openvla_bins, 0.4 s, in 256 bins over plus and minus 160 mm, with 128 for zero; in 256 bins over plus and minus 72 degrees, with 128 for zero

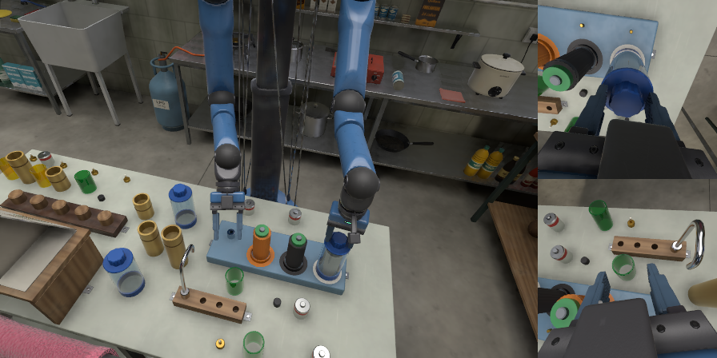R -116 159 869, 0 100 -1, -100 0 -9, 54. L 198 167 853, -6 71 71, 95 25 -17, 54. Base. Camera 925, 6 -71 -70

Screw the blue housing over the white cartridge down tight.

128 128 128 128 128 128 146 128 128 128 128 128 128 37 128 128 128
